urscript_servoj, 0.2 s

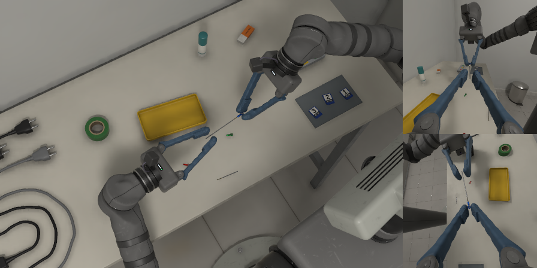R joints 53 43 -48 126 -123 99 -44, 410 -55 150, 0 59 -81, 100 -6 -4, 6. L joints 6 23 -6 115 -98 90 -97, 410 60 150, 0 -100 -1, -99 0 -13, 12. Camera 38 414 1388, 29 -26 -92, -59 -80 4
servoj([0.9185, 0.7474, -0.8326, 2.2042, -2.1514, 1.7328, -0.7765]) # right
rq_move(242) # right
servoj([0.1037, 0.4088, -0.1077, 1.9985, -1.7054, 1.5659, -1.6958]) # left
rq_move(230) # left

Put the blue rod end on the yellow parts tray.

rq_move(255) # right
servoj([0.0976, 0.3852, -0.0885, 2.0001, -1.7311, 1.5915, -1.0780]) # left
